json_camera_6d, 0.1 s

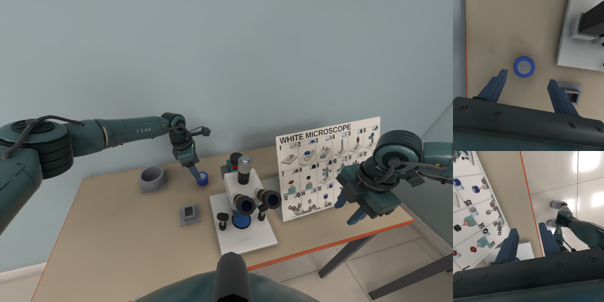R 305 156 472, -1 75 66, 24 65 -72, 37. L -113 63 698, 24 70 67, 16 66 -74, 72. Base. Camera 614, 0 -75 -66
{"right": {"position": [0.305, 0.156, 0.472], "rotation": [0.970, -0.152, 0.190, 0.243, 0.645, -0.724], "gripper": 0.037}, "left": {"position": [-0.113, 0.063, 0.698], "rotation": [0.958, -0.283, -0.044, 0.160, 0.656, -0.737], "gripper": 0.072}, "base": [0.000, 0.000, 0.000]}

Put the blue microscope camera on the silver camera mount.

{"right": {"position": [0.305, 0.156, 0.472], "rotation": [0.970, -0.152, 0.190, 0.243, 0.645, -0.725], "gripper": 0.037}, "left": {"position": [-0.113, 0.074, 0.720], "rotation": [0.943, -0.334, 0.000, 0.229, 0.646, -0.728], "gripper": 0.072}, "base": [0.000, 0.000, 0.000]}
